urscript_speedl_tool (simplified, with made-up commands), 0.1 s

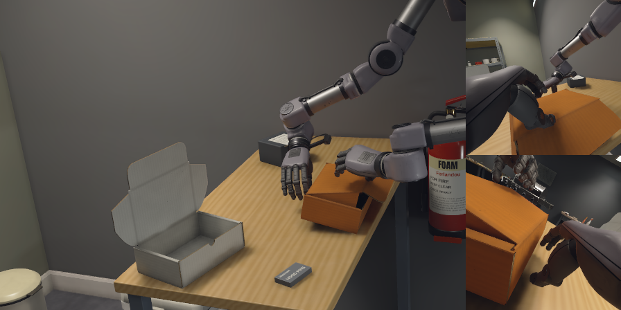R 126 774 1775, 5 92 -40, -29 -37 -89, 61, tips 15 9 125, 24 85 125, 5 85 125, -14 85 122, -36 85 109. L 255 670 1657, -10 71 70, 73 53 -43, 49, tips 15 -16 125, 23 -79 126, 5 -79 125, -14 -79 122, -35 -80 109. Base. Camera 1665, -4 34 94, 99 11 0

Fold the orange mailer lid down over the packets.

right: speedl(in_tool([0.000, 0.000, 0.000, 0.00, 0.00, 0.00]), a=5)
right: rq_move(93)
right: set_thumb([0.000, 0.000, 0.000])
right: set_index([0.000, 0.000, 0.000])
right: set_middle([0.000, 0.000, 0.000])
right: set_ring([0.000, 0.000, 0.000])
right: set_little([0.000, 0.000, 0.000])
left: speedl(in_tool([0.000, 0.000, 0.000, 0.00, 0.00, 0.00]), a=5)
left: rq_move(116)
left: set_thumb([0.000, 0.000, 0.000])
left: set_index([0.000, 0.000, 0.000])
left: set_middle([0.000, 0.000, 0.000])
left: set_ring([0.000, 0.000, 0.000])
left: set_little([0.000, 0.000, 0.000])
set_base([0.000, 0.000, 0.00])
